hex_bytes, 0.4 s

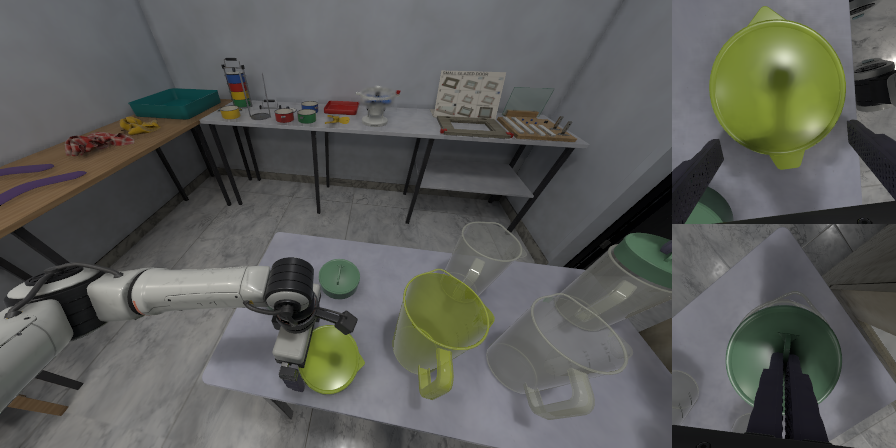R 653 329 281, 0 100 0, 57 0 -82, 4. L -63 535 173, 0 100 0, -17 0 -99, 128. Base. Head 0 43. Camera 1349, 0 68 73, 100 0 0

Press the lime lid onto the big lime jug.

8018038F0800800800FFF87E7FA8DA800800800000800800800800800
